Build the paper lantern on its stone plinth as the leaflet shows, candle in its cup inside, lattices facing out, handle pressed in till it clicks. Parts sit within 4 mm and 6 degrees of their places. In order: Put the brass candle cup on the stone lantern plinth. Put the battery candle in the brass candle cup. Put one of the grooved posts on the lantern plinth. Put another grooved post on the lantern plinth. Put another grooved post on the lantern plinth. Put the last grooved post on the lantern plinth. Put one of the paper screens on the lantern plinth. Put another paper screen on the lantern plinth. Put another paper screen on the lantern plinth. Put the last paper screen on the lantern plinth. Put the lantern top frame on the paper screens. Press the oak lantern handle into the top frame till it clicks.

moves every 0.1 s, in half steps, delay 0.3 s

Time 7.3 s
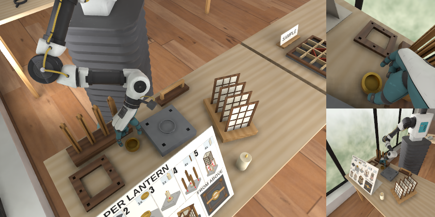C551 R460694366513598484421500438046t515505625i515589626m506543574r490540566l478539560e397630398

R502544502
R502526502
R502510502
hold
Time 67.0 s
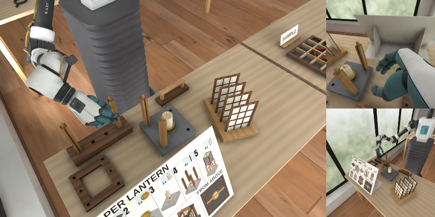C551 R449652368552578535557499418032t515523624i523570625m507570626r490540566l478539560e374642436

R498506529
hold
R502498502
hold
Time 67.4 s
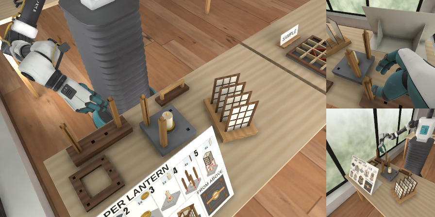C551 R440653379546582535561499421032t515523624i523570625m507570626r490540566l478539560e353637440

hold
hold
R511516512500498502500
R523536521
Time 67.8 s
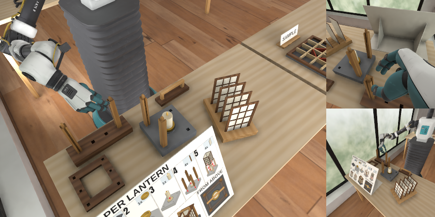C551 R441653380546582535561500421032t515523624i523570625m507570626r490540566l478539560e352637440

R528546526
R525538521
R515522513
hold
hold
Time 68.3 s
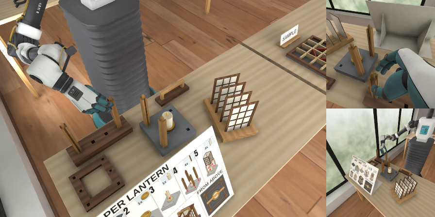C551 R444659383545582536562500422032t515523624i523570625m507570626r490540566l478539560e356642443

hold
Rt500505500i500496500m500494500
hold
Rt500505500i500496500m500494500
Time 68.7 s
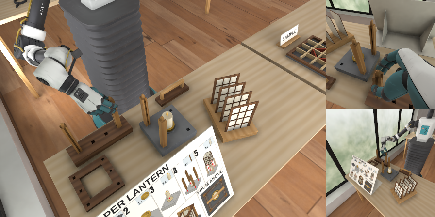C551 R446662384545582536562500422032t515523624i523570625m507570626r490540566l478539560e358645445

Rt500504500i500496500m500494500
Rt500504500i500496500m500494500
Rt500504500i500496500m500494500
Rt500499500i500496500m500500499
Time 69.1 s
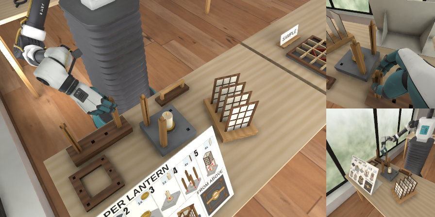C551 R446662384545582536562500422022t515528624i523566625m507564626r490540566l478539560e358645445

Ri500496500
Ri500495500
Rt500506499i500499500m500497499
Rt501513497i500498499m499494499r500500498l500501498
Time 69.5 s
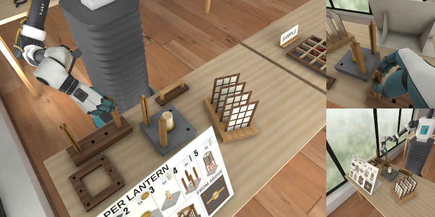C551 R446662384545582536562500422018t515528625i523561625m507561626r490540566l478539560e358645445

Rt502519494i499495497m499491497r500500497l501500497
R500492502t502519494i499492497m499491496l501501497
R500472502m500490496r500500497l501501497
R502448502r500500497
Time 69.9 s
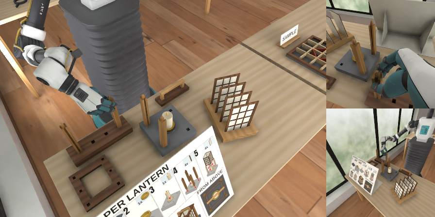C551 R446662384545582536562500422016t515530624i524560626m506560626r490540565l478539559e358645445

R515436495l500500498
R531438485500504500500r500500497l500500498
R561444470500506500500
R583446461500508500500r500501497l500501498
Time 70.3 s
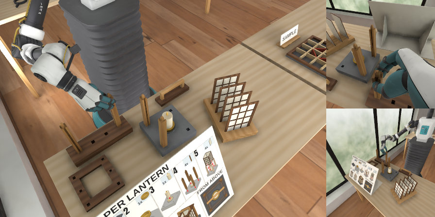C551 R446656384545582535562500422014t515531624i524560625m507560625r490540561l479540555e357643443

R601446457500506498500
R606446460500506498500
R607448476500504500500i498492497r500501498l500501498
R609444492
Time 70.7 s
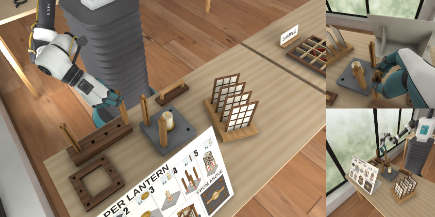C551 R458646377546582534559500419014t515531624i524560625m507560626r490540558l479541553e375645439

R608442507498498502500
R611444510m499490495r499501499
R612466508
R613494503498502500500
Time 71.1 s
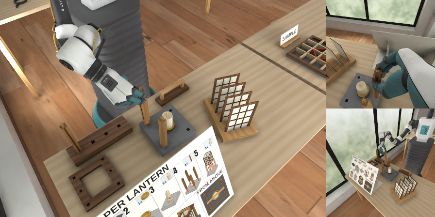C551 R479636372547581534557501418014t515531624i524560625m507560626r490541556l478542551e405641436

R607532509
R592562516498504498500
R575582522
R558584522
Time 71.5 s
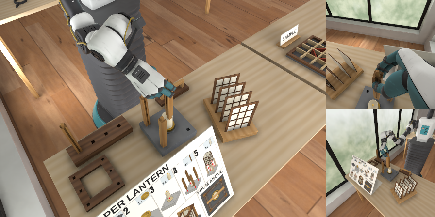C551 R501632373546582534558501419014t515530624i523560625m507560625r490542556l478542551e427630438

R539574520
R523554513
R508526506
R501508504
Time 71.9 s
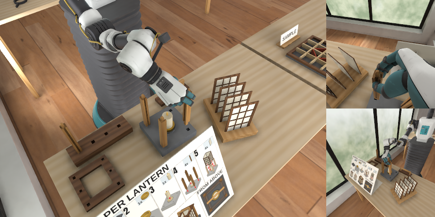C551 R515647376547582533557500418014t515530624i523560625m507560625r490542556l478542551e435630444

hold
hold
hold
R501498504
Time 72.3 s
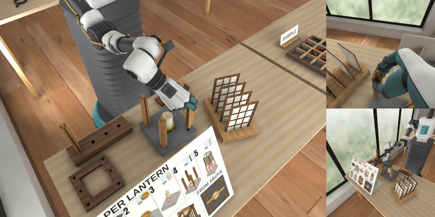C551 R517653377547582533557500418014t515530624i523560625m507560625r490542556l478542551e436632446

R501500506496500501500
R501504506495500503500
R499506504
R498508502
R498510502
R500510502
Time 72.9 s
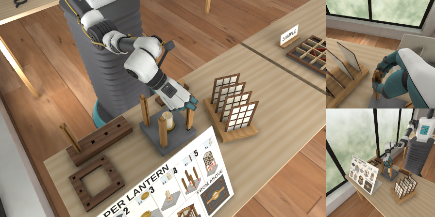C551 R517654377546583531557499418014t515530624i523560625m507560625r490542556l478542551e437632447

R501508504
R501508504t501517495i499493498r500501500
R499510504
R499510504
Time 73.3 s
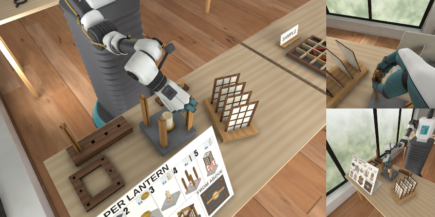C551 R517656377546583531557499418014t515530624i523560625m507560625r490542556l478542551e436633447

R498510502
R500508502
R500508502
R501508504
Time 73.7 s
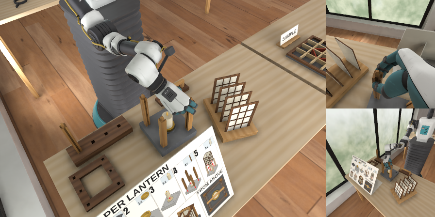C551 R517659377546583531557499418014t515530624i524560625m507560625r490543556l478542551e436633448

hold
hold
hold
Rt500512497i499495498m499493497
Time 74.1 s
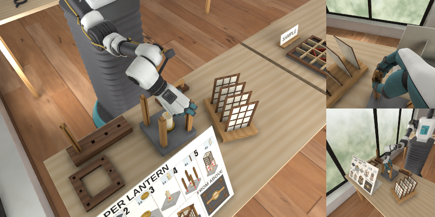C551 R517661377546583531557499418014t515530624i524560625m507560625r490543556l478542551e436634448

Rt500503499i500499499m500498499
Rt500499500i500501500m500501500
Rt500497500i500504500m500504500
Rt500495500i500506500m500507500
Rt500493500i500509500m500510500r500498503l500499501
Rt500496500m500507500r500498506l501498505
Rt500499500i500504500r500499505l500498504
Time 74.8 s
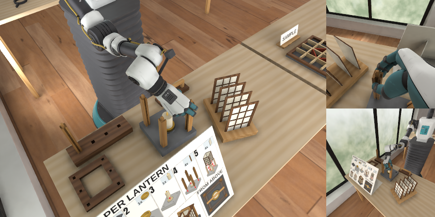C551 R517661377546583531557499418020t515528625i524562625m507562625r490543556l478542551e436634448

R496492501r500500503l501499506
R487474495r500500502
R477456487500502500500r500500502l501499504
R466442485r500500502l500500502
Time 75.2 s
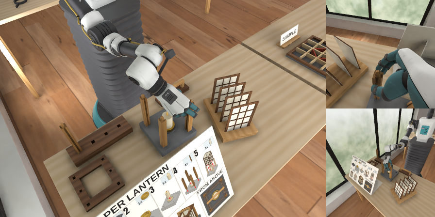C551 R517661377546583531557499418032t515523625i524570625m507570625r490541561l478540555e436634448

R458442487500506500500r500500502
R443446494500518500500r500500502l500500501
R429456502500530500500
R416466509502536498500
